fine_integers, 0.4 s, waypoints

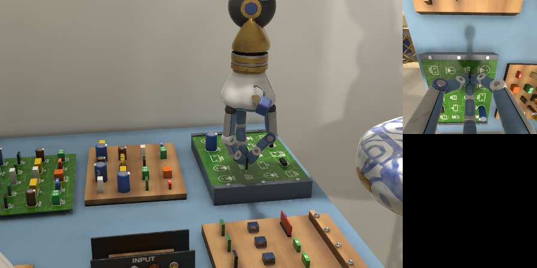R 431 10 68, 1 4 -100, 90 -44 0, 1, tips 0 -9 146, 8 4 146, -7 4 144. Base. Camera 604 848 455, -11 -92 -38, -99 11 1
43137,1012,6831,-26443,-16496,-475,108,0,-890,14584,756,424,14585,-702,394,14424,0,0,0

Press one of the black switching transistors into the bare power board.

42762,1256,6431,-26362,-16471,-434,0,100,110,14084,-244,-676,13785,98,-6,14023,-8,9,1
